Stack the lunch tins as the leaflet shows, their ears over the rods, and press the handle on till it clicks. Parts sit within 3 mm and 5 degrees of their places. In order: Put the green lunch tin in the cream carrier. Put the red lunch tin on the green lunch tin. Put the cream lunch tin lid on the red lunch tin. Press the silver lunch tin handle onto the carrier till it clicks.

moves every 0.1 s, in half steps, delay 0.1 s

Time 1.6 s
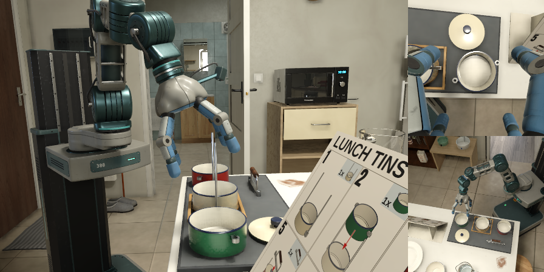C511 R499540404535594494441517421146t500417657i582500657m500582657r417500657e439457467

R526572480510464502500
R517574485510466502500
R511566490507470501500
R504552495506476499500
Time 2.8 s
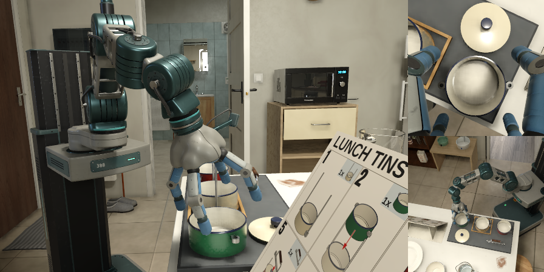C511 R504562400531594515471524407146t500418658i582500657m500582657r417500657e447475443

R500548500
R500558500t500501500i498500500m500498500r502500500
R500554500t500512500i488500500m500488500r512500500
R500542500i488500500m500488500r512500500
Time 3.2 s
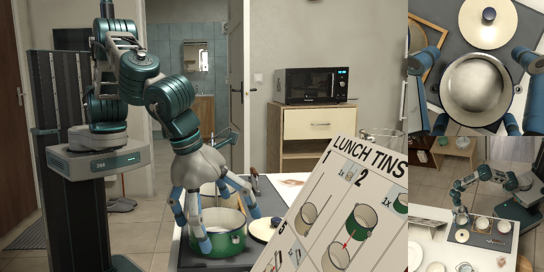C511 R504573400531594515471524407144t500418658i581500657m500581657r418500657e448478441

R500524500t500511500i488500500m500488500r512500500
R500510500t500511500i488500500m500488500r512500500
Rt500503501i495500501m500496501r504500501
Rt500508501i487500501m500487501r513500501
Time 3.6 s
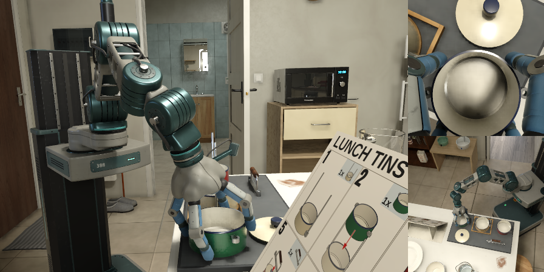C511 R504577400531594515471524407122t500429657i571500657m500570657r429500657e449480440

Rt500514500i477500500m500478500r522500500
Rt500516500i475500500m500476500r524500500
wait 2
R500478500
R500450500
R500420500
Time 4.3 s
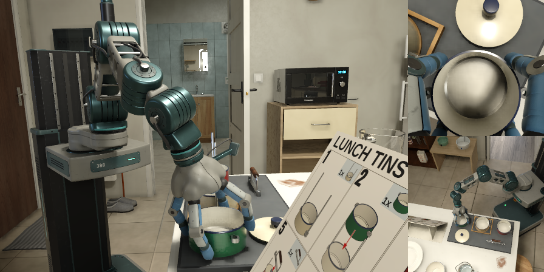C511 R504576400530594515471524407120t500430658i570500658m500569658r430500658e449479441

R498402501
R498394501500506500500
R500394504500514500500
R501394511501516502500
